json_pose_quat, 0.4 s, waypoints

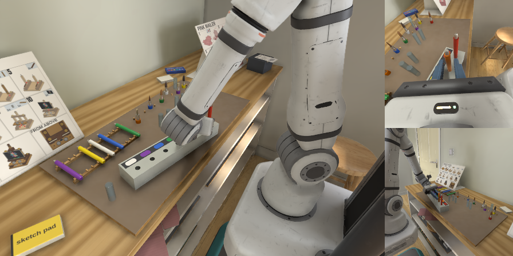R 372 -32 94, 20 -84 -51, -97 -23 0, 24. Base. Camera 111 499 502, 38 -71 -59, -86 -50 5
{"arm": {"position": [0.372, -0.032, 0.094], "rotation": [0.308, 0.681, -0.538, 0.391], "gripper": 0.024}, "base": [0.000, 0.000, 0.000]}

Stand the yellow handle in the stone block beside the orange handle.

{"arm": {"position": [0.372, -0.032, 0.110], "rotation": [0.308, 0.681, -0.538, 0.390]}}
